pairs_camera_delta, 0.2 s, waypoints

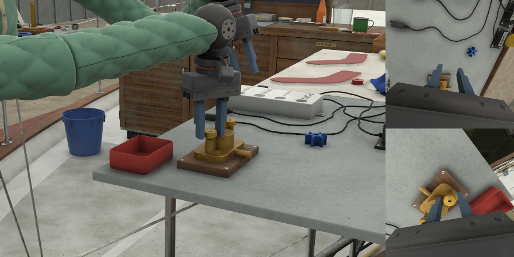R 35 5 1160, -2 95 30, -87 13 -48, 36. L 124 -137 1356, 31 94 13, 81 -19 -56, 36. Camera 424, 2 -96 -29

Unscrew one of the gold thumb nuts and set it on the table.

R: position x=-1 y=+0 z=+0 rotation rx=-0.3 ry=+11.3 rz=+3.5
